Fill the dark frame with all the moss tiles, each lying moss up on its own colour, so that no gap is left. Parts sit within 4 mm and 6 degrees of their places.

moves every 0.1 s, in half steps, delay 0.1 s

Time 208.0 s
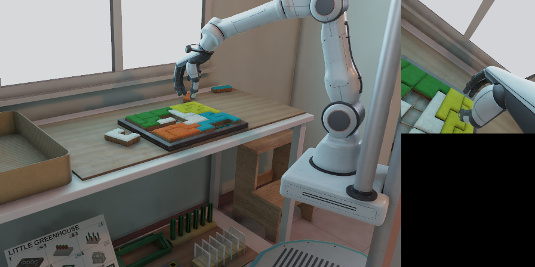C522 R493616653501600499438501578046t521533677i534600678m509600678r486557594l469555584e600520578

R546498596503506501500
R545496594502504499500
R545498594502504499500
R545498592503506501500
R545498594503506501500
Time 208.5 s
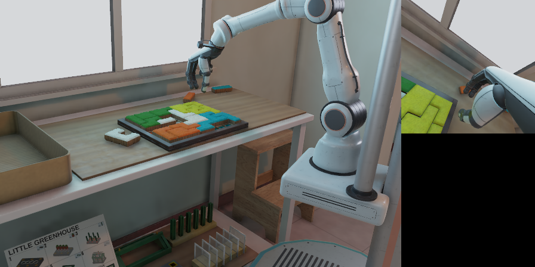C522 R504616680500600499441501581046t521533677i534600678m509600678r486557594l469555584e599522586

R546498596502506499500
R545498592502506499500
R545498592
R545498594503504501500
R545498594503506501500
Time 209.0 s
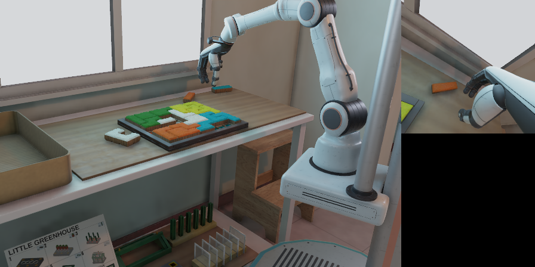C522 R516616706501600499445501583046t521533677i534600678m509600678r486557594l469555584e597527598

R545498592502506499500
R542504591502506499500
R541512589
R541520583503504501500
R535524574503504501500
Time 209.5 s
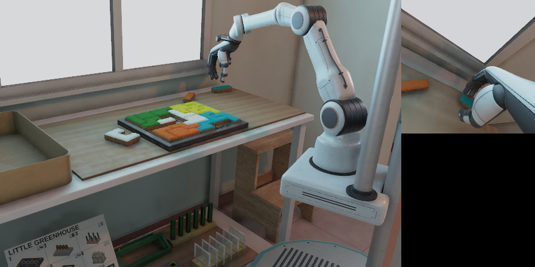C522 R528618731501600499448502586046t521533677i534600678m509600678r486557594l469555584e596536614

R527526558503504501500
R517526538
R510520520
R505512507
R502506499
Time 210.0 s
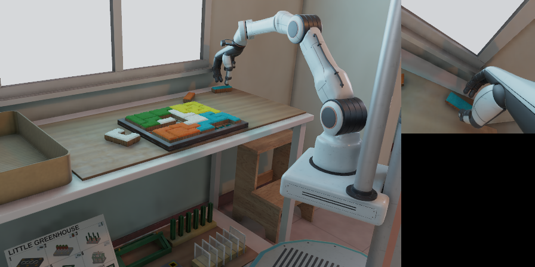C522 R533625744500600499450501587046t521533677i534600678m509600678r486557594l469555584e596545625

hold
hold
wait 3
R499498496
R498498494
hold
